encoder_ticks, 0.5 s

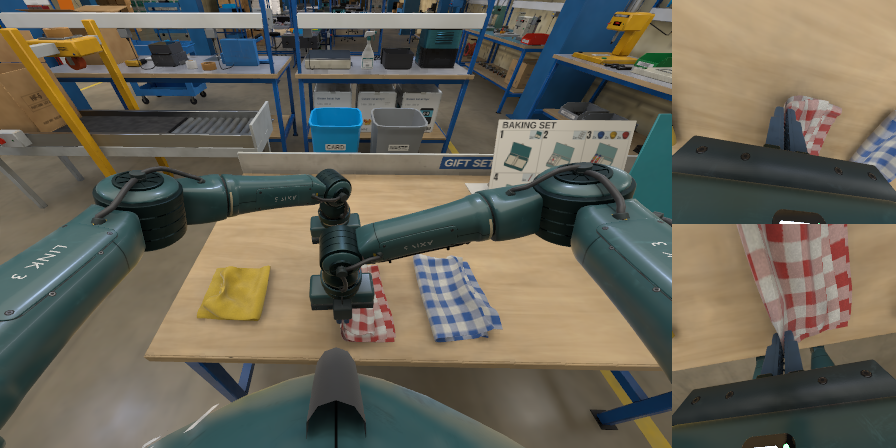R joints 85 15 -108 105 -101 75 -89, 361 -14 64, 1 -4 -100, 3 -100 4, 4. L joints 82 6 -103 63 -88 71 -120, 525 -5 63, 0 -6 -100, 5 -100 6, 4. Torso joints 423. Base. Head 0 43. Camera 112 0 557, 73 0 -68, 0 -100 0
3016,2220,814,3247,904,2896,1037,4,2985,2117,873,2769,1042,2859,686,4,423,0,0,2048,2048,2536

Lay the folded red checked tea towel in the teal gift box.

3041,2235,835,3271,930,2913,1036,0,3011,2113,882,2778,1052,2888,697,0,423,0,0,2048,2049,2536
